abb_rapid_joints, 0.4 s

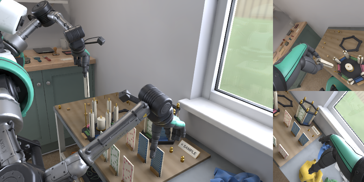R joints 14 65 20 102 84 -85 -20, 468 -438 238, 0 2 -100, 89 46 1, 96, tips 15 -12 123, 21 106 124, 4 106 125, -13 107 122, -28 104 102. L joints 139 22 -104 115 105 -110 146, 386 73 322, 1 1 -100, -45 -89 -2, 6, tips 15 -33 124, 16 -63 125, 7 -44 64, -9 -41 57, -20 -38 56. Torso joints 232. Base. Camera 119 -873 637, 46 80 -38, 87 -48 4
T_ROB_R: MoveAbsJ [14.3,65.4,20.0,101.9,83.6,-84.6,-20.5], vmax, fine, tool0;
T_ROB_R: g_MoveTo 96.0;
T_ROB_R: Set_thumb [15.0,-12.1,123.0];
T_ROB_R: Set_index [21.1,105.7,124.2];
T_ROB_R: Set_middle [4.0,106.4,125.3];
T_ROB_R: Set_ring [-12.5,106.8,121.6];
T_ROB_R: Set_little [-28.2,104.4,102.2];
T_ROB_L: MoveAbsJ [138.5,22.2,-104.2,115.2,104.9,-110.0,146.1], vmax, fine, tool0;
T_ROB_L: g_MoveTo 5.6;
T_ROB_L: Set_thumb [15.3,-32.8,124.1];
T_ROB_L: Set_index [15.7,-63.2,125.0];
T_ROB_L: Set_middle [6.9,-43.6,64.0];
T_ROB_L: Set_ring [-9.4,-41.1,57.0];
T_ROB_L: Set_little [-20.2,-37.8,56.0];
Set_torso [232.1];
Set_base [0.0,0.0,0.0];

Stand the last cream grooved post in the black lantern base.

T_ROB_R: MoveAbsJ [14.3,65.5,20.1,102.0,83.7,-84.8,-20.4], vmax, fine, tool0;
T_ROB_R: Set_thumb [14.9,-12.0,123.1];
T_ROB_R: Set_index [21.1,105.6,124.2];
T_ROB_R: Set_middle [3.9,106.3,125.3];
T_ROB_R: Set_ring [-12.6,106.7,121.6];
T_ROB_R: Set_little [-28.2,104.3,102.2];
T_ROB_L: MoveAbsJ [142.6,17.4,-107.3,114.4,110.9,-106.5,149.7], vmax, fine, tool0;
T_ROB_L: g_MoveTo 0.0;
T_ROB_L: Set_thumb [17.2,-50.5,118.1];
T_ROB_L: Set_index [18.2,-46.5,119.4];
T_ROB_L: Set_ring [-9.5,-41.2,56.5];
T_ROB_L: Set_little [-19.9,-38.7,55.5];
Set_torso [230.8];
Set_base [-0.1,0.1,0.0];
